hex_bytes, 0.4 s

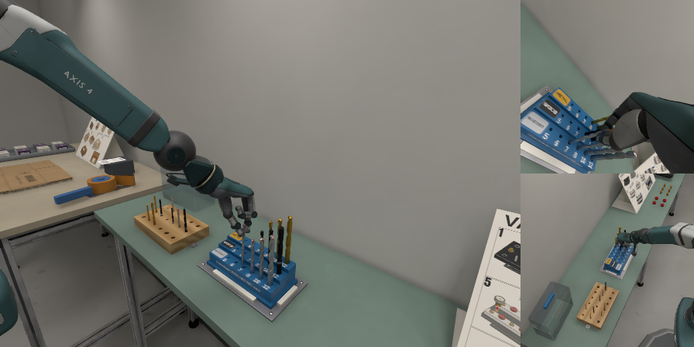R -32 312 505, 22 96 -16, 77 -7 63, 0, tips 15 39 125, 16 56 126, 7 44 66. Base. Camera 460, 1 33 94, 100 -2 0

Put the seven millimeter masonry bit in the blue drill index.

8067FC80B800800800FF1800800800800800800800800800800800800
